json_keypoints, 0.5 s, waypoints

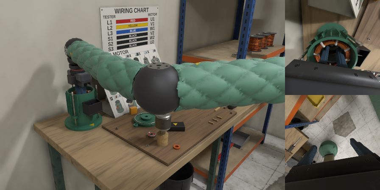R 686 -276 1133, 0 0 -100, 0 -100 0, 110. L 630 944 908, -1 -1 -100, -88 -47 1, 24. Base. Camera -301 958 1296, 89 -27 -38, -29 -96 0
{"right": {"points": [686.1, -276.2, 1253.0, 685.8, -211.4, 1132.9, 685.9, -341.4, 1133.1]}, "left": {"points": [630.4, 944.4, 1028.4, 610.3, 933.5, 908.6, 648.8, 954.2, 908.2]}, "base": [0.0, 0.0, 0.000]}

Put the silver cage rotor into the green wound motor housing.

{"right": {"points": [686.2, -276.4, 1253.0, 686.1, -211.5, 1133.0, 686.1, -341.5, 1133.1]}, "left": {"points": [614.8, 928.3, 1118.2, 594.1, 917.3, 998.4, 633.9, 937.8, 998.0]}, "base": [0.0, -0.1, 0.000]}
